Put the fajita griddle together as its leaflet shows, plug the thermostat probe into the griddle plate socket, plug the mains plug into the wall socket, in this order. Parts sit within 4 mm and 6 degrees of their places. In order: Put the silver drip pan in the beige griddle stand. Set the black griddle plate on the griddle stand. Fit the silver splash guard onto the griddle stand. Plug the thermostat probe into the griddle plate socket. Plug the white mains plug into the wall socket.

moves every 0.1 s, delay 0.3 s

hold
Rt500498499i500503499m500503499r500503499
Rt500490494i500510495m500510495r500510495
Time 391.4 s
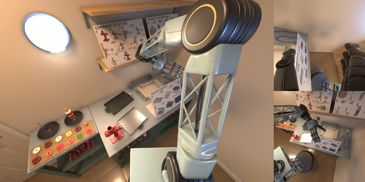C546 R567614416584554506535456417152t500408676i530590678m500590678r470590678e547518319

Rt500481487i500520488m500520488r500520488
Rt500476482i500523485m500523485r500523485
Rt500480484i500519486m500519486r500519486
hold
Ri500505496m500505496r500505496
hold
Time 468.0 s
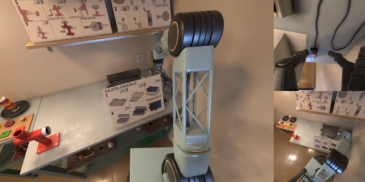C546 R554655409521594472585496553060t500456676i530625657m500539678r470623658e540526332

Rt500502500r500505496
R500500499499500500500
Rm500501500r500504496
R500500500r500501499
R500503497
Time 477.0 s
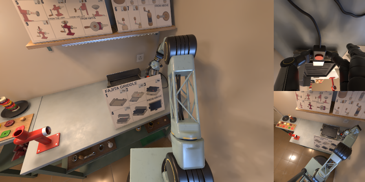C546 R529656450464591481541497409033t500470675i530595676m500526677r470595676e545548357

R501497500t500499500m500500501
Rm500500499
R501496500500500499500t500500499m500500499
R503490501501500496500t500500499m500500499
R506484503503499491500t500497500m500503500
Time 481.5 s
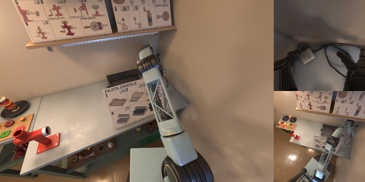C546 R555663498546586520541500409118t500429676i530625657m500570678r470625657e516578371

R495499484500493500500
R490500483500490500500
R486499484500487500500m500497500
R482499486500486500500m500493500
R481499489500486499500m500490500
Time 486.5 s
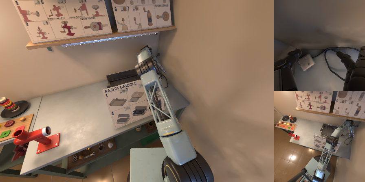C546 R559664500554582519535498406117t500428676i530625657m500569678r470625657e514584373

R498503493500500500500
R496500490500498500500
R495499488500497500500
R495499487500497500500
R496500487500496500500
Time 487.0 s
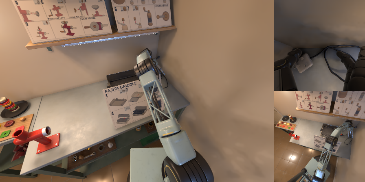C546 R559668497555582519534499406118t500428676i530625657m500569678r470625657e512585373

R497500489t500501500
R499500493499498500500e492496494
R499499497
hold
hold
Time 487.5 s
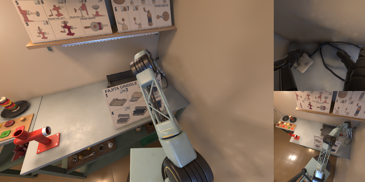C546 R557668492553582522539499408118t500428676i530625657m500569678r470625657e508577367

hold
hold
R505500499500501499500
R509500498500502499500
R511501496
R511500493500501500500
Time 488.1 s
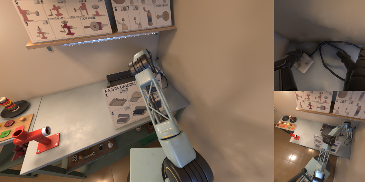C546 R556668492553582522540499408117t500428676i530625657m500569678r470625657e506577367

R508500491
R503499491e492495494
R497500493
R491500495500499500500
R487500497
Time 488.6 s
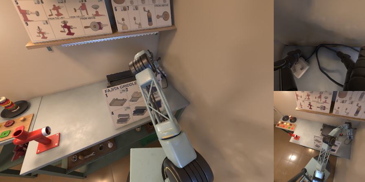C546 R561668489554581521538498408118t500428676i530625657m500569678r470625657e507575366

R484500498500498500500
R482500498500497500500e496494495
R482500497500497500500e500491495
R487499498500498500500e501492496
R491500499500498500500
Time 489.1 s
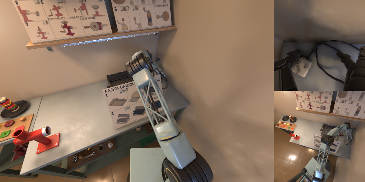C546 R557668487554581522539499408118t500428676i530625657m500569678r470625657e502574364

hold
R498500499
hold
hold
hold
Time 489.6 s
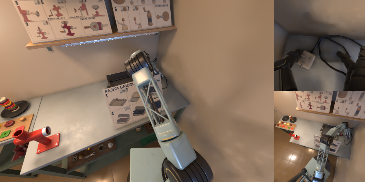C546 R551668486553581524543499410118t500428676i530625657m500569678r470625657e502571362

R503500503499499501500
R505500506e503506504
R508500508e502510506
R506500509500501500500e500512506
R507498510e504510508
R508500510500501500500
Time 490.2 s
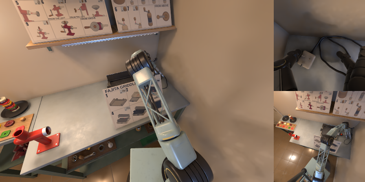C546 R552668487552582524544498410118t500428676i530625657m500569678r470625657e503572363

R509501511500502500500
R508500511
R507498511500502500500
R506494510
R505486509
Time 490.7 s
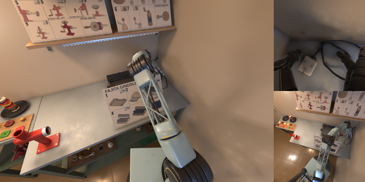C546 R555668492553582522542498409117t500428676i530625657m500569678r470625657e505578367

R501479506501498500500
R493476502501491499500
R486478499501484498500t500502500m500499500
R481486497501480498500t500505500m500496500
R480494496501480498500t500509500m500492500
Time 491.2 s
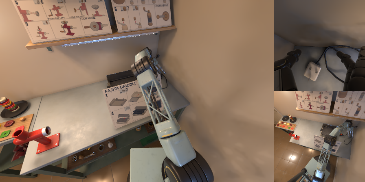C546 R558663497553582522541498409117t500428676i530625657m500569678r470625657e509580369

R482500497502480497500t500511500m500490500
R481501497502480497500t500509500m500489500
R481501496501480497500t500507500m500496500
R482501497501480498500t500505500m500496500
R485501497501483498500t500503500i500498502m500487499r500498502
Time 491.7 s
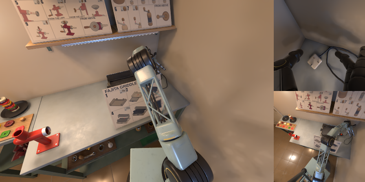C546 R549657496546579539567497426103t500436676i530625657m500562678r470625657e505566360

R489501498501487499500t500496500i500500499m500499500r500500501
R492501499500492500500t500498500m500501500
Rt500499500m500503500
R500499500500499500500t500503500i500503497m500502500
Ri500503497r500501499
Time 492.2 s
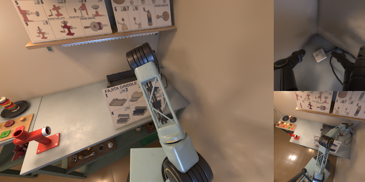C546 R541658495535577554587495450085t500441676i530624658m500550678r470624657e505557354

Rt500503500i500503497
Rr500502498
Ri500503497
R499501499500498501500t500497500i500503497m500504500
R498502496499493501500t500493500i500503497m500508500
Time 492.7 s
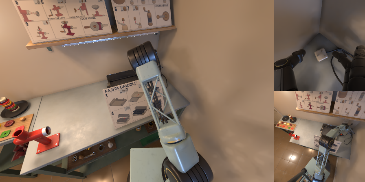C546 R540658495534577555588495453089t500442676i530619662m500554678r470623659e506555353

R498504494498488501500t500490500i500504497m500511500
R497504492498485501500m500508500
R496505492498484502500
R495505491497483502500i500505496
R497507492497484502500i500505496
R497510495498486502500
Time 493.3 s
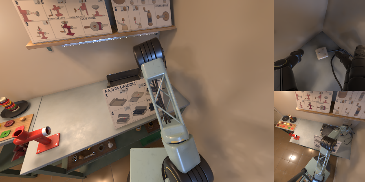C546 R539660493525578557594495466106t500435676i530618663m500564678r470623659e513551352

R499514498498490502500
R500516502i500502498
R502516503i500502498
R502516504500499501500
R503512503
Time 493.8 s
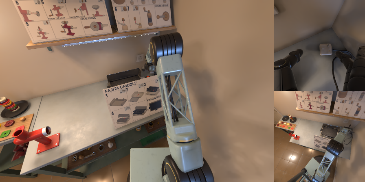C546 R536664490510581559599495490109t500433676i530622659m500565678r470623659e530545353

hold
hold
Rt500503500i500504496m500497500r500502498
R502502501t500507500m500494500
Rt500510500m500491500
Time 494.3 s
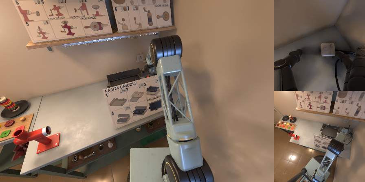C546 R536670491509580559600495491109t500433676i530621661m500565678r470623659e530548356

Rt500511500m500489500
Rm500488500
R501502500t500507500m500488500
Rt500506500m500495500
Rt500507500m500496500
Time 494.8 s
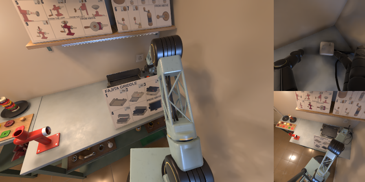C546 R536670491509580559600496491094t500440676i530620661m500557678r470622660e530548356

Rt500508500
Ri500504497m500484498r500501499
Rt500518498i500500499m500466492r500498501
Rt500528495i500496503m500455486r500494505
Rt500501500i500503497m500513502r500505496
